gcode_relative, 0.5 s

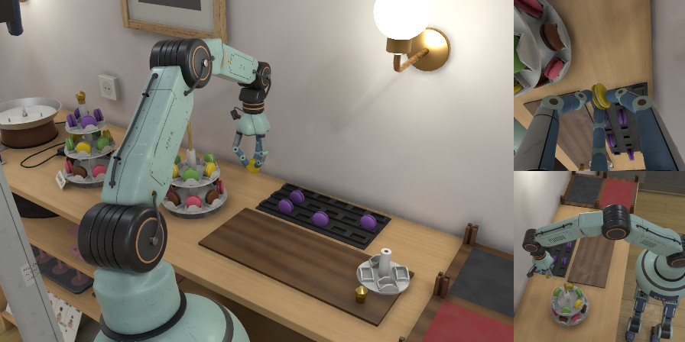R 123 -585 966, -2 7 -100, -71 -70 -3, 23, tips 0 -19 146, 17 10 147, -17 9 147. Base. Camera -681 469 1656, 53 -70 -48, -80 -59 -1

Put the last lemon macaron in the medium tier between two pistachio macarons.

G91 G1 X96.9 Y34.8 Z52.9 A0.2 B-0.2 C15.1 S7.6
